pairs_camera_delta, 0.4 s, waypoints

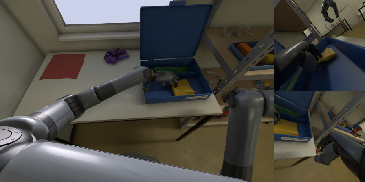R 400 61 516, 1 56 83, 52 -71 47, 24, tips 17 27 123, 25 67 125, 6 68 125, -14 67 121. L 206 -30 696, 52 44 73, -85 34 40, 24, tips 17 -27 123, 25 -67 125, 6 -67 125, -14 -67 121. Base. Head 10 56. Camera 1396, 0 -56 -83

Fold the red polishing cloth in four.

R: position x=+0 y=+0 z=+0 grip=-1 thumb thumb_x=+0 thumb_y=+0 thumb_z=+0 index index_x=+0 index_y=+0 index_z=+0 middle middle_x=+0 middle_y=+0 middle_z=+0 ring ring_x=+0 ring_y=+0 ring_z=+0 | L: position x=-13 y=-13 z=-21 rotation rx=-0.3 ry=-5.1 rz=+4.0 grip=-1 thumb thumb_x=+0 thumb_y=+0 thumb_z=+0 index index_x=+0 index_y=-1 index_z=+0 middle middle_x=+0 middle_y=+0 middle_z=+0 ring ring_x=+0 ring_y=+0 ring_z=+0 | base forward=+0 left=+0 turn_left=+0.0
